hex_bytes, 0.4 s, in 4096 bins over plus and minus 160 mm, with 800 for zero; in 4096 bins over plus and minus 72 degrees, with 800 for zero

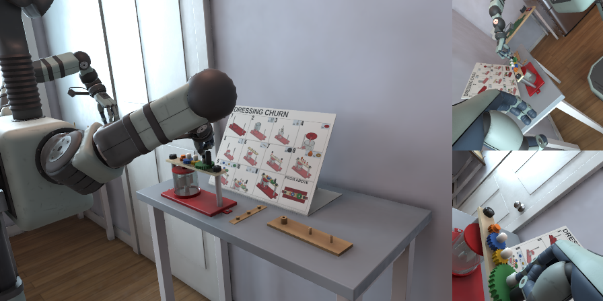R -88 305 1031, 3 95 30, 10 -30 95, 0, tips 18 37 67, 15 39 104, 5 37 63, -8 33 55. L -462 240 1333, 1 100 1, -81 1 59, 25, tips 13 -20 104, 20 -58 105, 5 -58 105, -8 -34 55. Base. Camera 469, -2 27 96, 100 7 0

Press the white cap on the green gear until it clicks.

8128AD6EF8037FC801FFF8008008007F48128098008008008008008007EB7FA809800800800B16800800800800800800800800800800800800800800800
